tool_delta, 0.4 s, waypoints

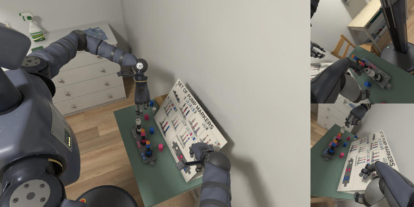R 141 727 357, 0 100 0, -8 0 100, 45, tips 15 16 124, 23 77 125, 6 77 125, -10 40 66, -22 40 60. L -98 765 675, 0 100 0, -3 0 100, 45, tips 15 -17 124, 23 -77 125, 6 -76 126, -10 -40 66, -21 -39 60. Camera 929, -2 73 68, 100 3 0

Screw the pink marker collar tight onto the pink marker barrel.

R500500500t500500500i500500500m500500500r500500500l500500499 L495513507500500441501t500501500i500500500m500500500r500500500l500500500
